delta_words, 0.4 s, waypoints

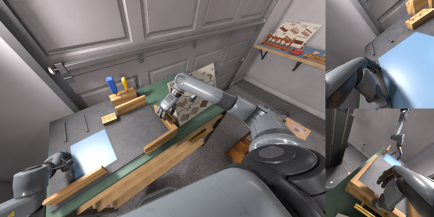R 31 513 397, 0 100 0, -81 0 -58, 40, tips 17 19 124, 26 75 125, 6 75 125, -15 75 121. L -481 606 152, -1 100 1, 66 1 -75, 90, tips 16 6 124, 28 -100 125, 6 -100 124, -17 -100 121. Base. Camera 634, 0 75 66, 100 0 0

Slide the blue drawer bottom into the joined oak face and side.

R right 0 close 1t500500500i500500500m500500500r500500500 L right 45 down 1 away 29 tipaway 0 close 1t501500500i500500500m500500500r500500500
